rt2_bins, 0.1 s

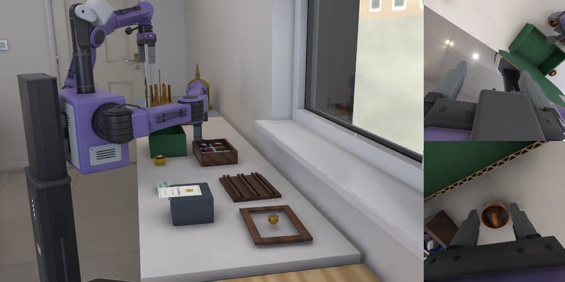R 547 79 37, 0 0 -100, 59 80 0, 55. L 441 333 369, 0 0 -100, 0 -100 0, 94. Base. Camera -405 -1520 509, 52 81 -25, 84 -54 -2

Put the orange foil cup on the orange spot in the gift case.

0 128 128 128 128 128 128 115 128 128 128 128 128 128 0 128 128 128
